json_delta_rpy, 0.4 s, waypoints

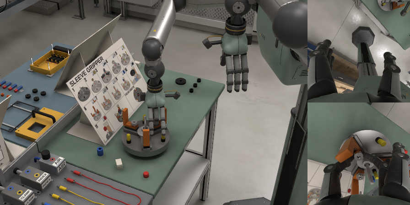R 513 -96 101, -1 3 -100, 6 100 3, 19, tips 0 -20 144, 23 87 141, 0 18 146, -23 79 144. L 311 131 439, 0 0 -100, 0 -100 0, 126, tips 0 76 145, 23 -74 147, 0 -74 147, -23 -74 147. Base. Camera 697 1176 1119, -11 -80 -59, -99 14 -1

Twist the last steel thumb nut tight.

{"right": {"position": {"x": 0.3, "y": 0.4, "z": 0.2}, "rotation": {"roll": 0.5, "pitch": -0.2, "yaw": 28.7}, "grip": 0.18, "thumb": {"thumb_x": 0.0, "thumb_y": -1.9, "thumb_z": 0.1}, "index": {"index_x": 0.0, "index_y": 2.2, "index_z": -1.4}, "middle": {"middle_x": 0.0, "middle_y": 1.8, "middle_z": -0.6}, "ring": {"ring_x": 0.0, "ring_y": 3.3, "ring_z": -1.5}}, "left": {"position": {"x": 0.0, "y": 0.4, "z": 0.0}, "rotation": {"roll": 0.0, "pitch": -0.1, "yaw": 0.0}}, "base": {"forward": 0.1, "left": 0.2, "turn_left": 0.0}}
